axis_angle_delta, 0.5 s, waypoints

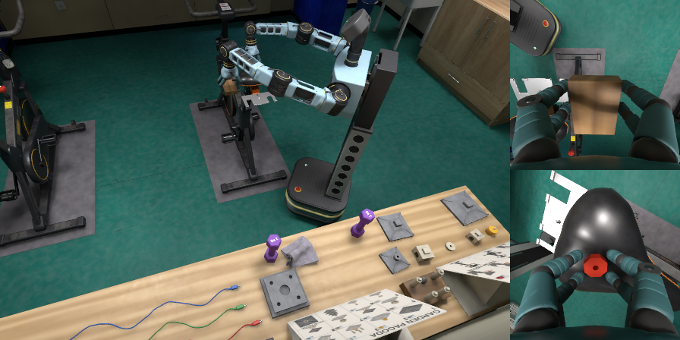R 596 -107 173, -16 19 -97, 89 -40 -23, 32, tips 19 -24 131, 19 24 131, -19 24 131, -19 -24 131. L 612 200 230, 0 0 -100, 79 61 0, 64, tips 19 40 131, 19 -40 131, -19 -40 131, -19 40 131. Base. Camera 85 1414 1206, 18 -60 -78, -94 -34 4

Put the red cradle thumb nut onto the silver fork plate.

right position: -0.1 0.0 -0.2; rotation: 0.15 0.84 0.52 0.1; gripper: 1.4; thumb: 0.0 1.0 0.0; index: 0.0 -1.1 0.0; middle: 0.0 -1.1 0.0; ring: 0.0 0.8 0.0
left position: 0.0 0.0 0.0; rotation: -0.88 -0.47 0.10 0.1; gripper: 4.9; thumb: 0.0 -1.7 -0.2; index: 0.0 2.8 -0.5; middle: 0.0 2.8 -0.6; ring: 0.0 -2.7 -0.5
base: 0.0 0.0 0.0
